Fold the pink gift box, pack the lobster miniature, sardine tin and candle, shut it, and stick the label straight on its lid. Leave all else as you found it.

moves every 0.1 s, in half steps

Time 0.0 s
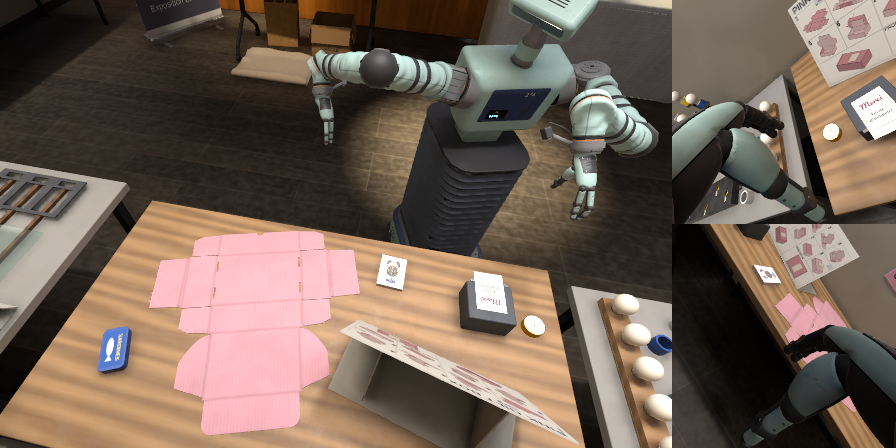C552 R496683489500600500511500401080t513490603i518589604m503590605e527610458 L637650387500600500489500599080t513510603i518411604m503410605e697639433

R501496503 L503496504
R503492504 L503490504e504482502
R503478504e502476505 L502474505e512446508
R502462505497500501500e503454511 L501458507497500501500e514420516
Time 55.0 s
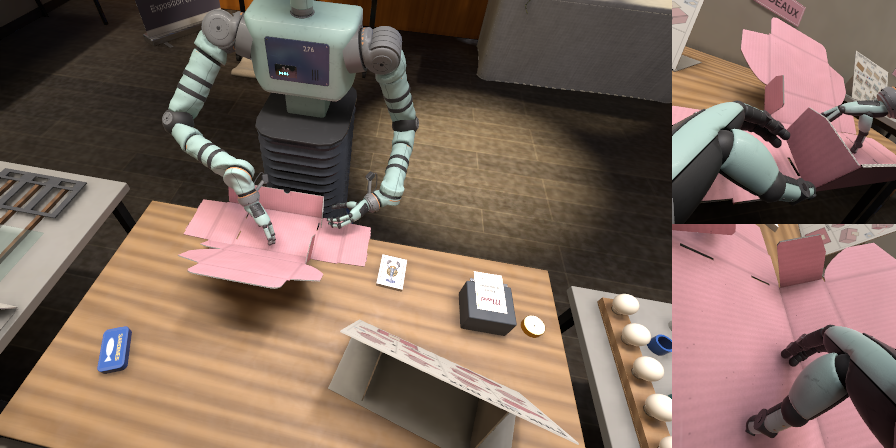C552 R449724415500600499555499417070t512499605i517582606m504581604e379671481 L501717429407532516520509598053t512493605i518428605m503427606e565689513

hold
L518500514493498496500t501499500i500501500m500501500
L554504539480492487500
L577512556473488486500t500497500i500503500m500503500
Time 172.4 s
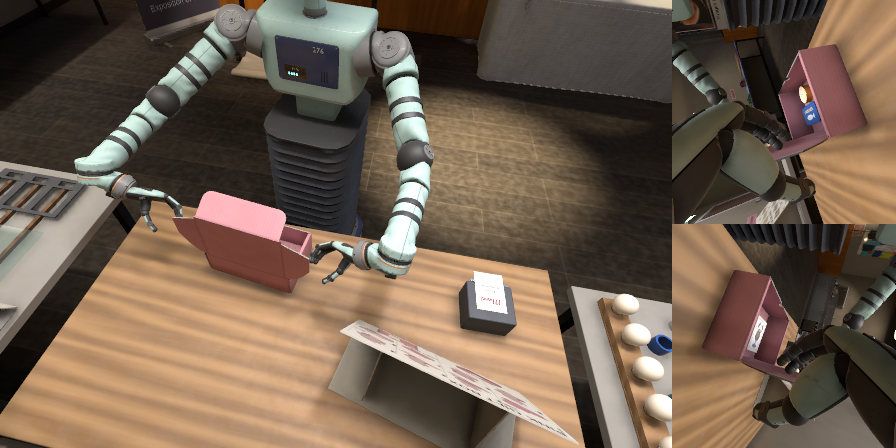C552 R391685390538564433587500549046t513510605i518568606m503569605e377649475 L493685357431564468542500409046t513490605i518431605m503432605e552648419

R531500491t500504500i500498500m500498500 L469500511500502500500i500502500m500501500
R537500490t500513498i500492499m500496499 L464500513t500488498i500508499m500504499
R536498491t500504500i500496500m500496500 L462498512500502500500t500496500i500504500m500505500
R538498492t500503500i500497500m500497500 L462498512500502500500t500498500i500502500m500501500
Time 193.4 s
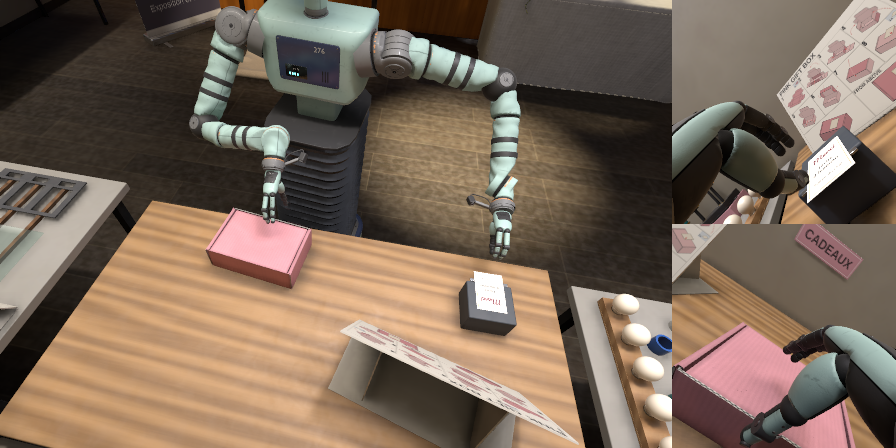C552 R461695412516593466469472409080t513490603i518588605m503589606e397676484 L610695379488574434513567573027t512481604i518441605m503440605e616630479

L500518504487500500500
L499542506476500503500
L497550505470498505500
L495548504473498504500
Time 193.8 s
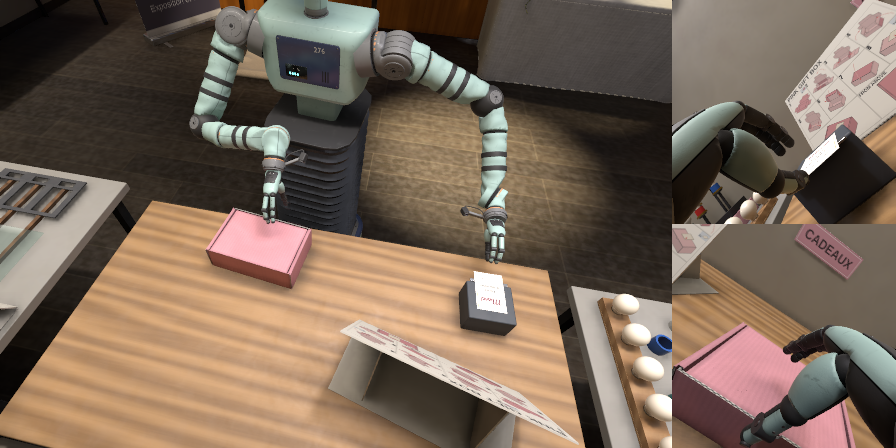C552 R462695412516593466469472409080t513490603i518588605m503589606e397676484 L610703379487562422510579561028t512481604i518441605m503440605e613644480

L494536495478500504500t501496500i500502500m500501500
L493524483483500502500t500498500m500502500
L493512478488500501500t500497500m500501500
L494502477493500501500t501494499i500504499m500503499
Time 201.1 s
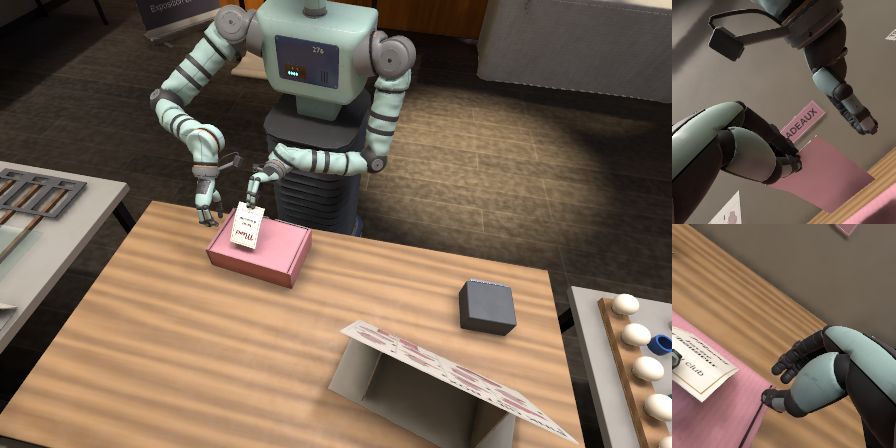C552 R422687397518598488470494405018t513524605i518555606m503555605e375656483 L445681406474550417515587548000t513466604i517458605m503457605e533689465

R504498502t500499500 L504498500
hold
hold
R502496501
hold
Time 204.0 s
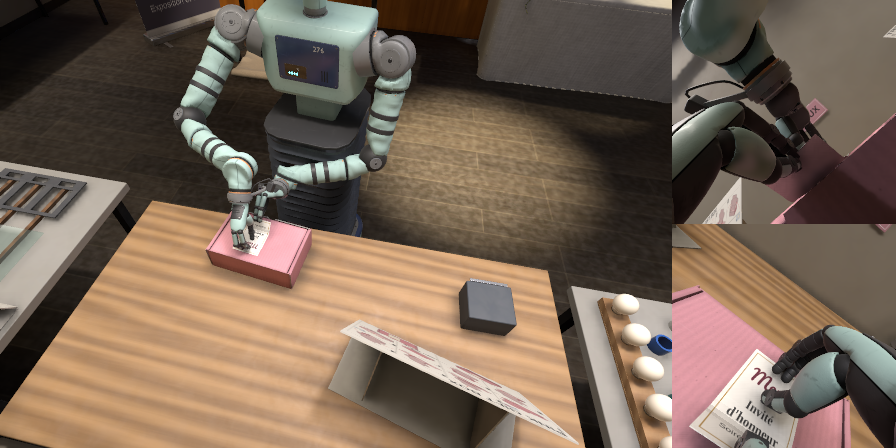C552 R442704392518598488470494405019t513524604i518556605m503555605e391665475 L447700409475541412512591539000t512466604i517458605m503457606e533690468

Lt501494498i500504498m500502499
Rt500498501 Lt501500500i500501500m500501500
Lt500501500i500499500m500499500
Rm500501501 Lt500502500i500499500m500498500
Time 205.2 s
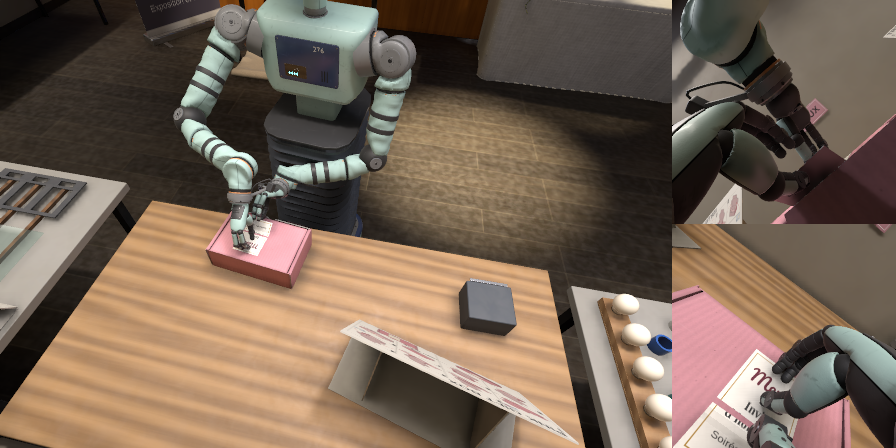C552 R442704391518598488470494405021t512522605i518556605m503555605e392665475 L447700409475541412512591539028t512483604i517443605m503443605e533690468

hold
Lt501501501
L501498503t501499501
Rt500500499 L503498508t501497501
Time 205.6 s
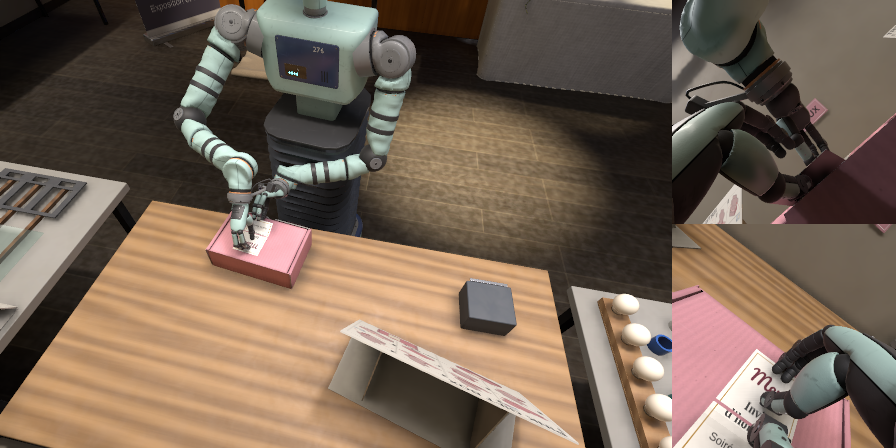C552 R442704391518598488470494405021t512522605i518556605m504555605e392665475 L447700409475541412512591539030t513486604i517443605m503443605e533690468

Rm500503502 L505496516t501496501
L508496524t501495500e509502509
R501502503t500501500 L510496532t500495500e511504513
Rt501503500i500497499m500503501 L512494538t500495500
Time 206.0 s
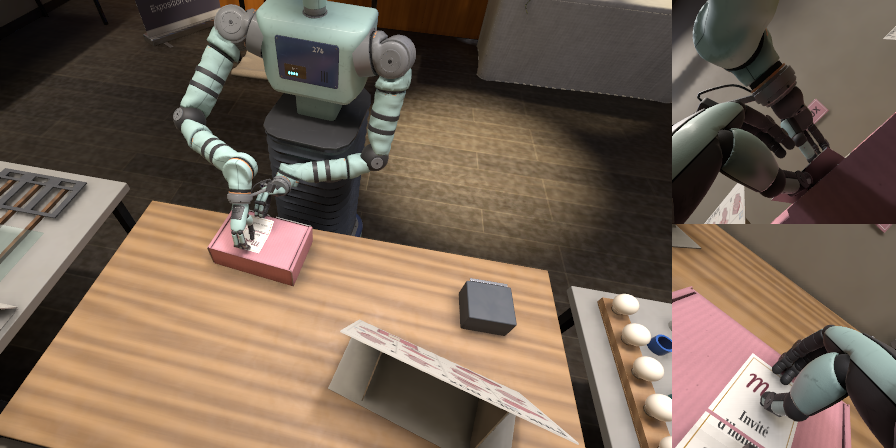C552 R442705391518598488470494405019t512522604i518556605m504552604e392665475 L448700413475541412512591539027t514483605i517443605m503443605e535691470

Rt501508498i500494498m500501500 L509496531t499496499
R500502500t501513497i500491498m500498500 L504498513t499497499
Rt501510498i500494499m500498500
Rt499494502i500506502m500503502 Lt500499500
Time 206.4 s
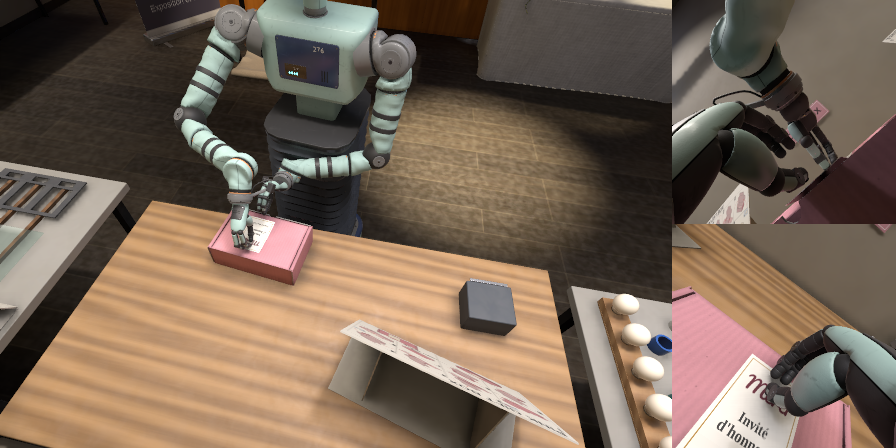C552 R442705391518598488470494405005t514532602i518548603m504552603e392665475 L449700417475541412512591539022t513478604i517443605m503443605e537692473

Ri500508502m499505503
Rm499506503 L513490505
Rm499507503 L535478511
R500498504t500497501m500507503 L554470512t500504500i500496500m501496500
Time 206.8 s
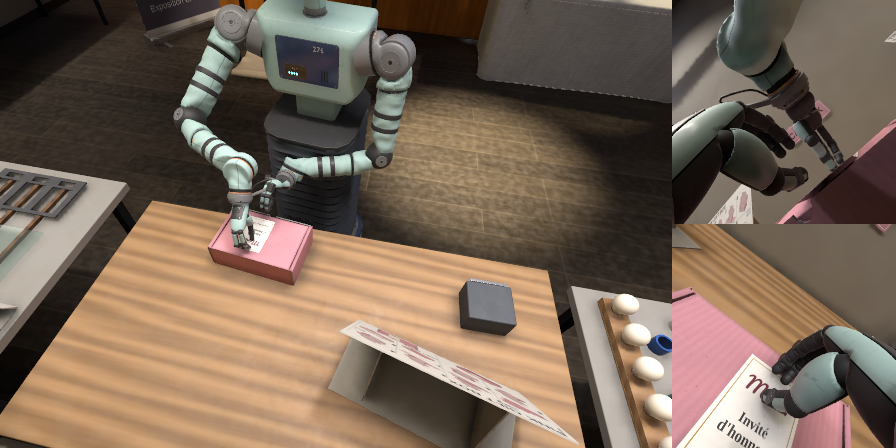C552 R442705391518598488470494405017t513525604i518555605m503553604e392665475 L453698418475541412512591539022t513478604i517443605m503443605e541692474

R503490508t500497501m500508503 L565466509
R505484516t500499500 L571466503t500506500i500494500m500494500e569494502
R507482526500498500500m500501500 L573466497t500508500i500492500m500492500e572488496
R510484537m500497499 L575464494t500505500i500495500m500495500e573484497
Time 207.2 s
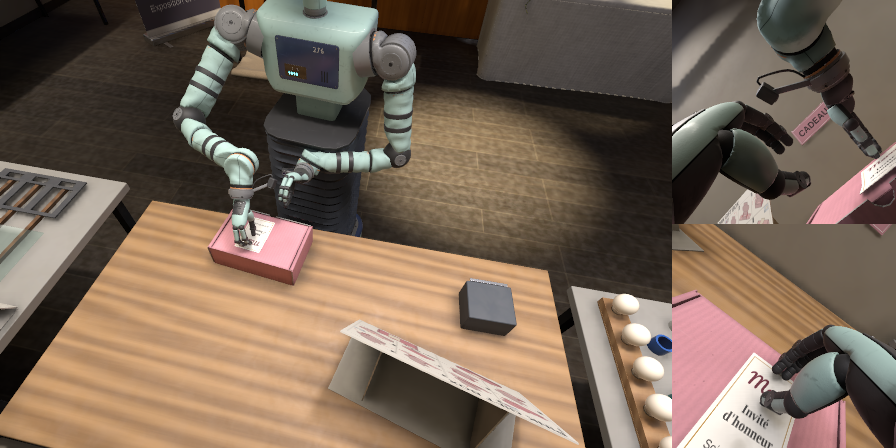C552 R443702395518598488471494405023t512522605i518556605m503560607e390665477 L468691418474541413512591540035t513484604i517437605m503436605e556691475

R513490545 L578466493t500509500i500492500m500492500e572480499
R515496546m500497499 L578466493t500504500i500497500m500497500e573476497
R513500545 L578466493t500508500i500493500m500493500e572470496
R509504534 L560474493t500511500i500489500m500489500
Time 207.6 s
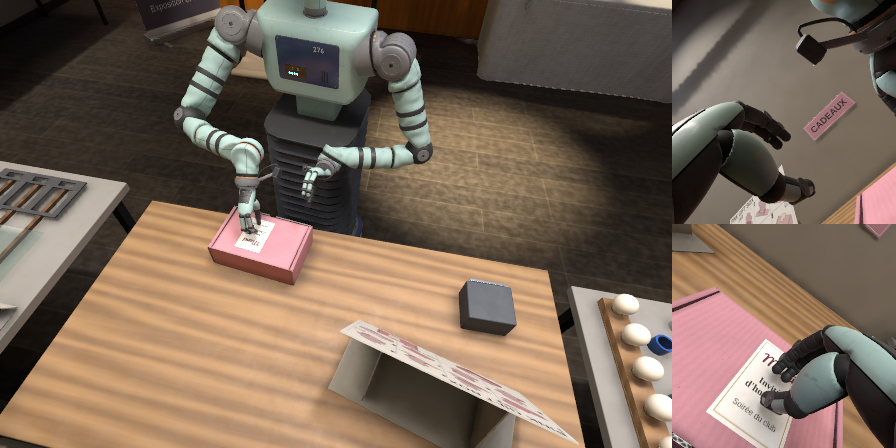C552 R446702404518598488471494404021t512523604i518556605m503556606e389668482 L485683416474541413512591539048t513491604i517430605m503430605e573685474

R504510518 L526486498t500511500i500489500
R503514508 Lm500493500
R499514502
R499508502 L499498502
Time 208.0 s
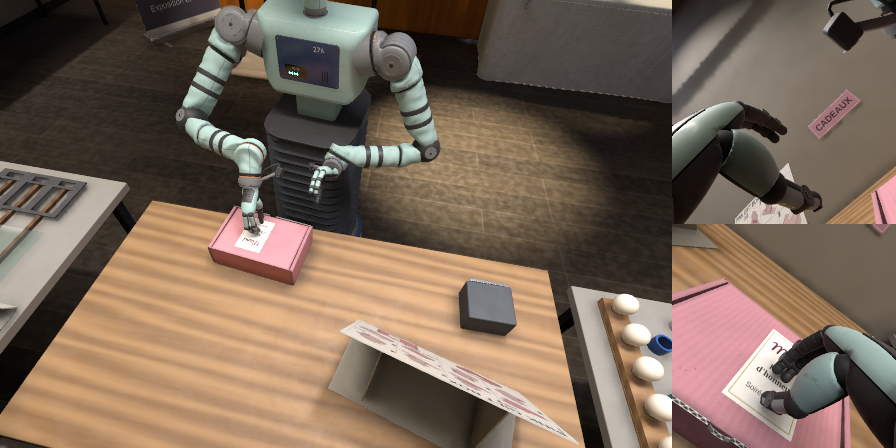C552 R447705406518598488471494404020t512523604i518556605m503556605e389670483 L488682416475541412512591539069t513502604i517420605m503420605e576684474

hold
hold
hold
R499492502
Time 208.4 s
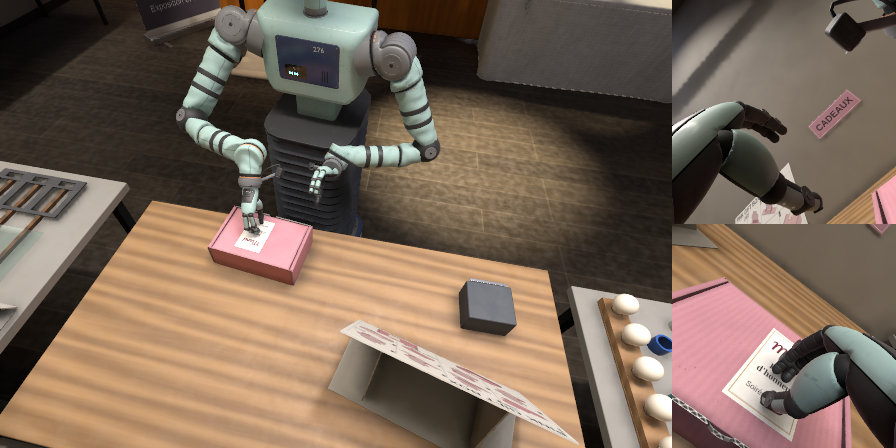C552 R447705406518598488471494404020t512523604i518556605m503556605e389670484 L488682416475541412512591539070t513502604i517419605m503419605e576684474

R499480502e496490491
R498464504i500501500m500501500
R496456507
R487454520t500495500i500506500m500506500
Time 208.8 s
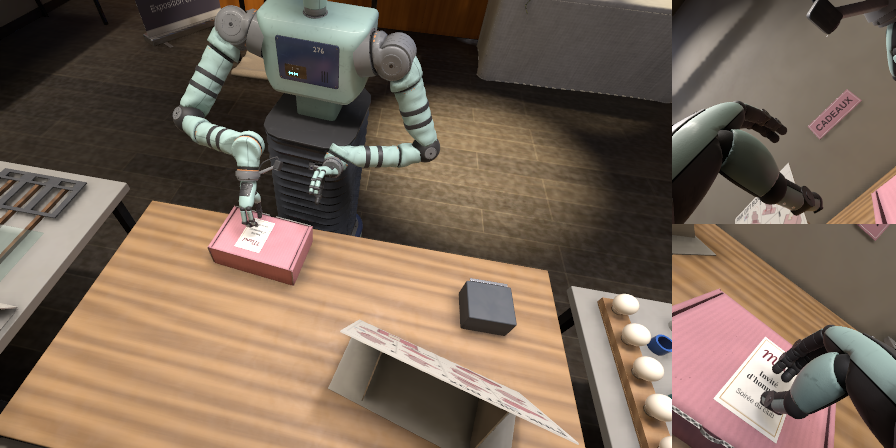C552 R446699407518598488471494404021t512523604i518556605m503556605e388668482 L488682416475541412512591539070t513502604i517419605m503419605e576684474

R474454543t500494500i500506500m500506500
R464454558i500504500m500504500
R459454562t500492500i500507500m500507500
R459456562t500496500i500504500m500503500e454480537
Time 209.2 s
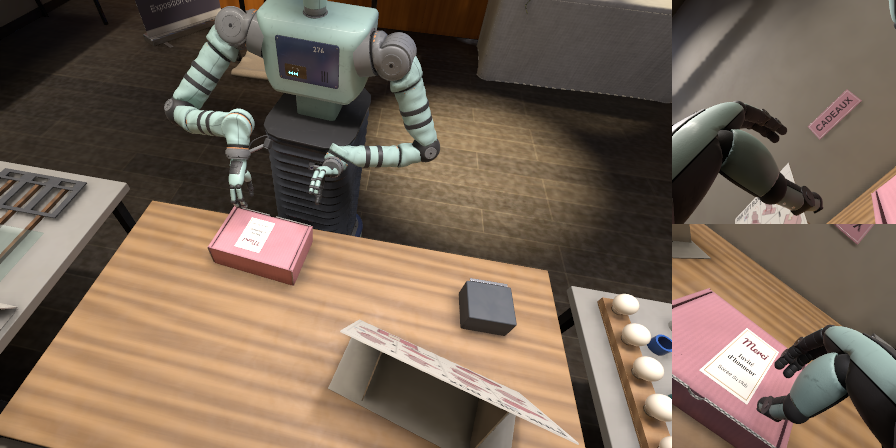C552 R438688419518597488471493404037t512515604i518564606m503564605e380667490 L488682416475541412512591539070t513502604i517419605m503419605e576684474

R460456560t500492500i500508500m500508500
R460456560t500497500i500502500m500502500
R461454563t500493500i500507500m500507500
R470464550t500489500i500510500m500511500
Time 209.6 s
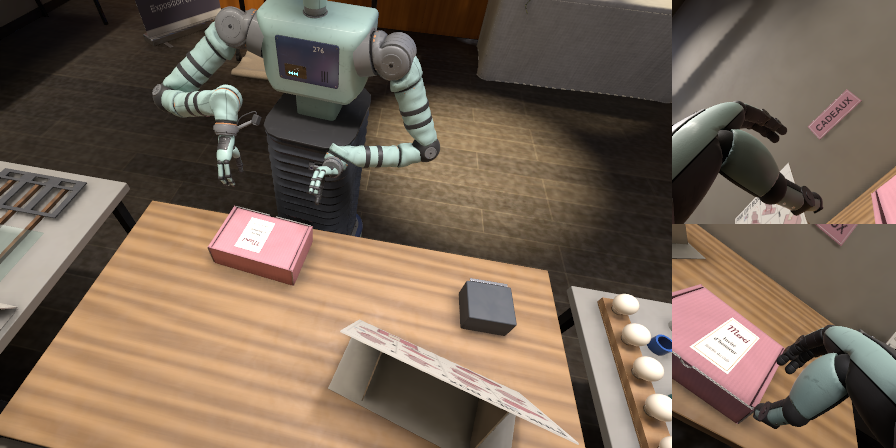C552 R430678432518597488471493404049t512509605i518571606m503570606e370661499 L488682416475541412512591539070t513502604i517419605m503419605e576684474

R485482524t501488500i500512500m500512500
hold
hold
hold
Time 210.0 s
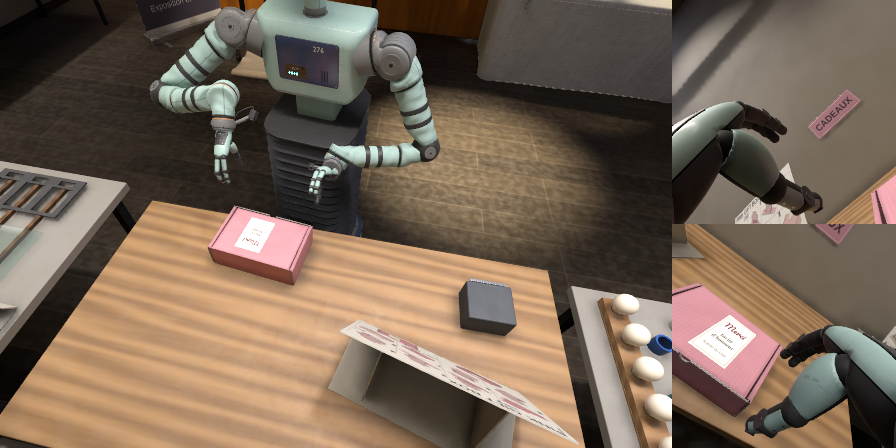C552 R429678434518598488471494404069t513498605i518580606m503580606e368659501 L488682415475541412512591539070t513502604i517419605m503419605e576684474

hold
hold
hold
hold
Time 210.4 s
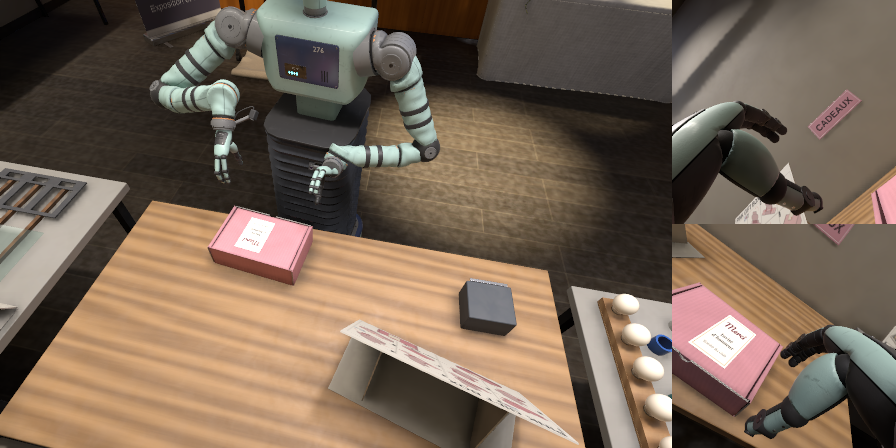C552 R429678434518598488471494404070t513498604i518581606m503580606e368659501 L488682416475541412512591539070t513502604i517419605m503419605e576684474

hold
hold
hold
hold
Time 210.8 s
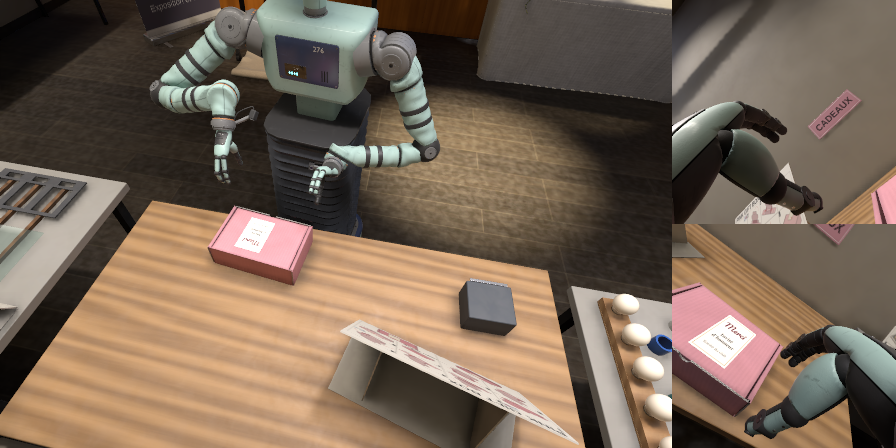C552 R429678434518598488471494404070t513498604i518581606m503580606e368659501 L488682416475541412512591539070t513502604i517419605m503419605e576684474

done
